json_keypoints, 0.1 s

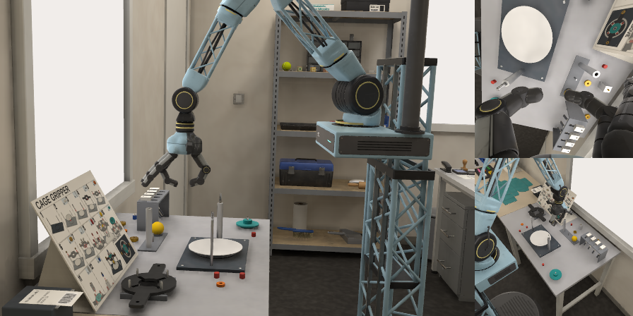R 637 116 205, 1 2 -100, 98 18 1, 36, tips 0 -31 158, 30 124 157, 0 28 160, -30 124 157. Base. Camera 515 1873 574, -3 -99 -15, -100 2 3
{"arm": {"points": [636.3, 112.6, 324.8, 609.6, 110.6, 204.5, 665.0, 120.5, 205.2], "thumb": [0.0, -31.1, 157.9], "index": [30.3, 124.3, 156.9], "middle": [0.0, 28.5, 160.4], "ring": [-30.3, 124.2, 157.0]}, "base": [0.0, 0.0, 0.000]}

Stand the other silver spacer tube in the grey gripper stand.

{"arm": {"points": [693.9, 132.9, 311.7, 667.4, 133.0, 191.3, 723.4, 135.4, 192.0], "thumb": [0.0, -31.2, 157.7], "index": [30.3, 123.7, 157.4], "middle": [0.0, 28.4, 160.5], "ring": [-30.3, 124.3, 156.8]}, "base": [0.1, 0.0, 0.001]}
